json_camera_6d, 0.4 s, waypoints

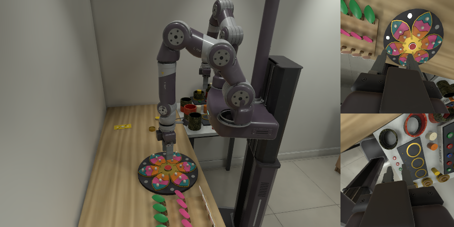R 231 -182 1414, 0 90 44, 10 -44 89, 26. L -12 173 953, 0 90 45, -28 -43 86, 55. Base. Camera 1574, 0 -89 -45
{"right": {"position": [0.231, -0.182, 1.414], "rotation": [-0.995, -0.044, 0.092, 0.102, -0.438, 0.893], "gripper": 0.026}, "left": {"position": [-0.012, 0.173, 0.953], "rotation": [-0.960, 0.126, -0.248, -0.279, -0.427, 0.860], "gripper": 0.055}, "base": [0.000, 0.000, 0.000]}

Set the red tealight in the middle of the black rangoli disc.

{"right": {"position": [0.231, -0.182, 1.414], "rotation": [-0.995, -0.043, 0.092, 0.102, -0.438, 0.893], "gripper": 0.026}, "left": {"position": [-0.014, 0.173, 0.953], "rotation": [-0.960, 0.126, -0.249, -0.279, -0.425, 0.861], "gripper": 0.055}, "base": [0.000, 0.000, 0.000]}
